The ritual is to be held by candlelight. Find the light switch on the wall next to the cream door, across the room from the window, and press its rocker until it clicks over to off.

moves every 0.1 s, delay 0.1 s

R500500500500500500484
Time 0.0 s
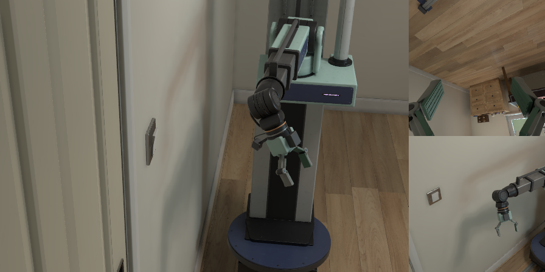C529 R570754645546585474558493582096e550706684

R496495496500500501500
R489489491499499503468
R480480484498498508500
R473473478498497513480
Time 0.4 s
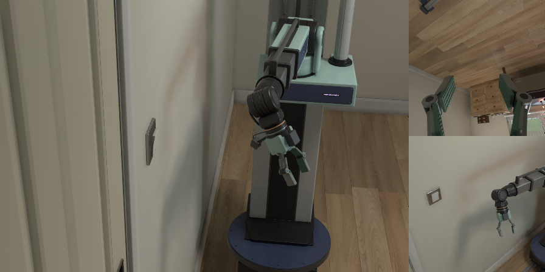C529 R568752644545586474557495582064e549705683

R471470476499496518500
R473471477500496521479
R476474479501497523500
R478477481501497524479
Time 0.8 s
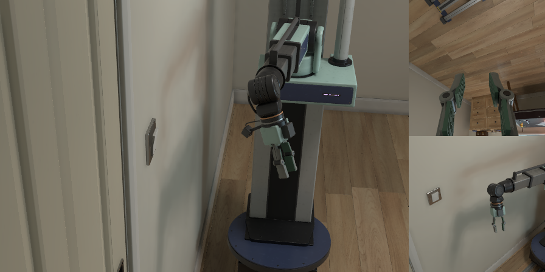C529 R559742636528593475554507584032e548694675

R480478482502497524500
R480479483502497524479
R481478483503496524500
R481479484503496524500
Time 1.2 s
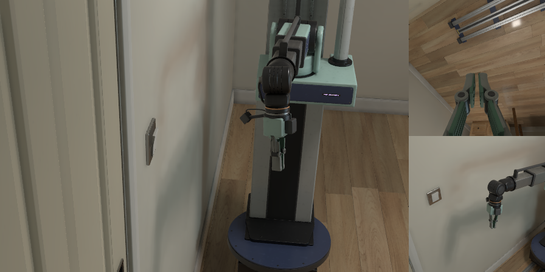C529 R552735630503597478547518586000e554685668

R482479483504496523500
R482479484505497523500
R482478483505497523500
R482478483506497523500
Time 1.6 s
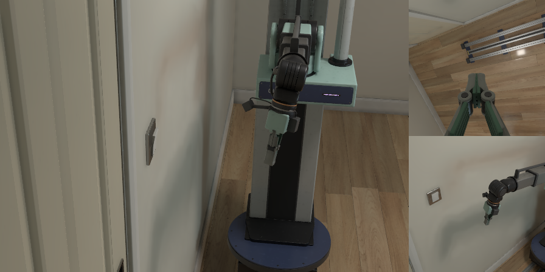C529 R545728625478596482537525589000e561679660

R482478483506496523500
R482478483507496523500
R481477483508497523500
R480476482508497522500
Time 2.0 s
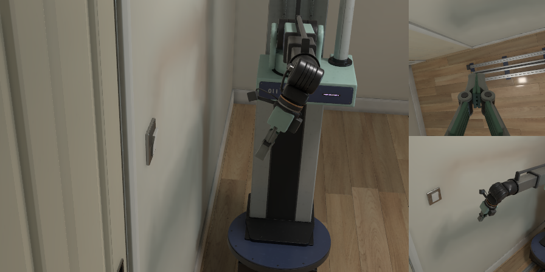C529 R539721620454588488526526593000e567676652

R480474481509497522500
R479473480509497522500
R478472479510497522500
R475471478511498521500
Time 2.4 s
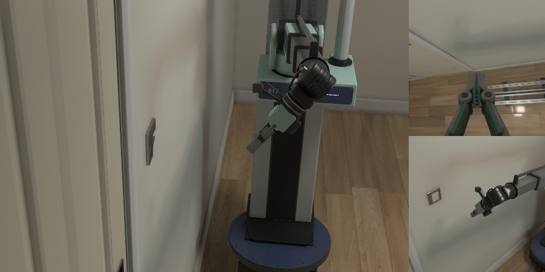C529 R533712613434575495517522596000e571675642

R472469477512498521500
R469466475513499520500
R464463473513499519500
R458461472513500519500
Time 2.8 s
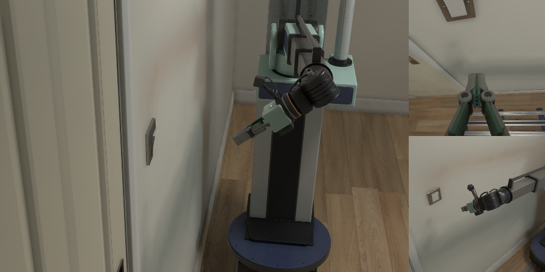C529 R523702606419558503511511599000e572674630

R454464475510501517500
R454471481508502514500
R460480488505502510500
R468489495503501507500
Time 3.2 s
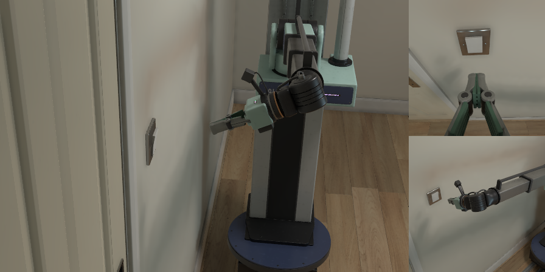C529 R508690598410542510511501599000e564672618

R478495498
R488498500
R495499500500500501500
hold
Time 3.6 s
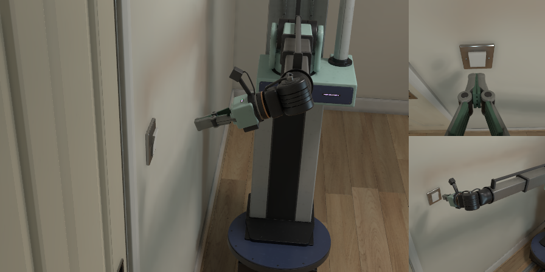C529 R501688597408538511512500599000e557672615

hold
R499501500
R491507501
R481515502
R469523504
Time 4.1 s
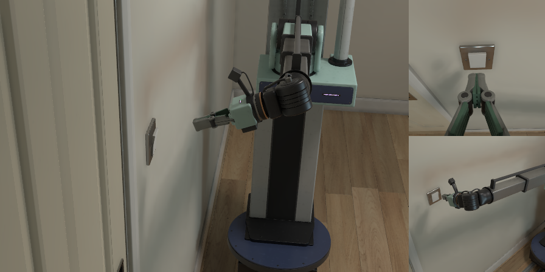C529 R500689597408537511512500599000e556672615

R462527505
R461526505
R462521505
R468513503
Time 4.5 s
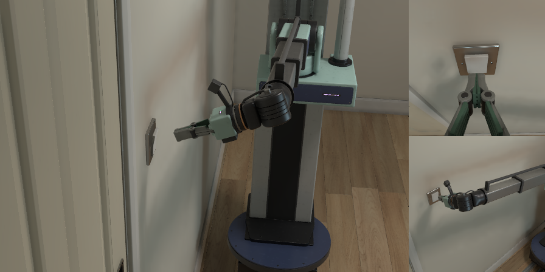C529 R488698599408537511512500599000e546679617

R474508503
R480504502
R485501502
R487500502
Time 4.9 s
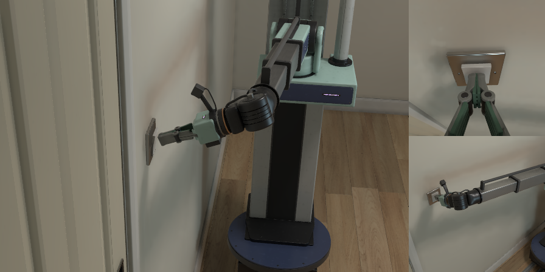C529 R479700600408537511512500599000e538683618

R489500501
R490500501
hold
hold
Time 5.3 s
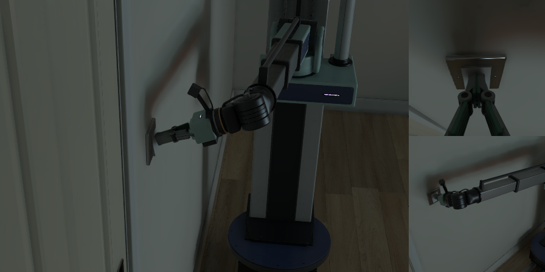C529 R478700600408537511512500599000e536683618

R505499499
R518497498500500500540
R538492496500500500540
R555486494500500500540
R562480493500500500540
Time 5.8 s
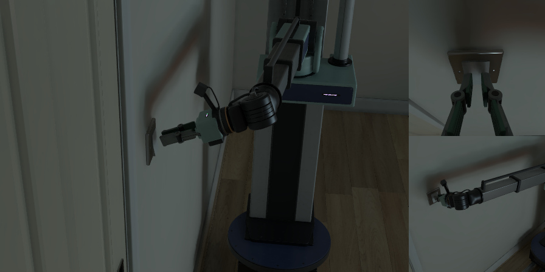C529 R484699600408538511512500599026e540682618

R559477493500500500540
R549478495500500500540
R537482496500500500540
R521489498500500500527
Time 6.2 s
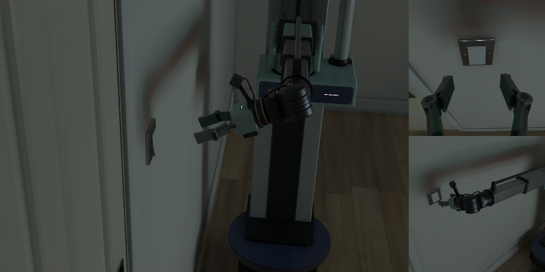C529 R503692597408537511512500599082e557676616

hold
hold
hold
R500500500
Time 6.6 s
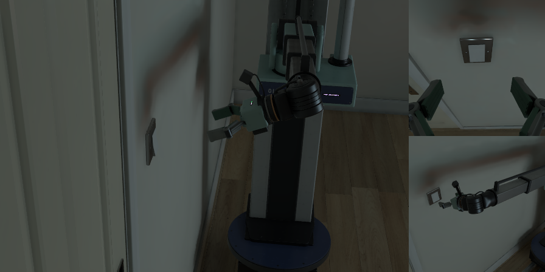C529 R507690597408537511512500599096e562673615

hold
hold
hold
hold
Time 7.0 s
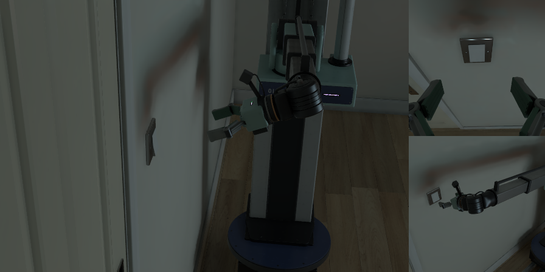C529 R507690597408537511512500599096e562673615

hold
hold
hold
hold
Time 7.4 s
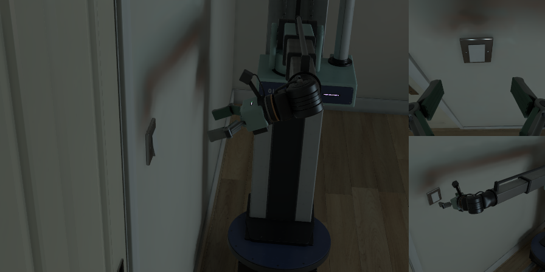C529 R507690597408537511512500599096e562673615

done
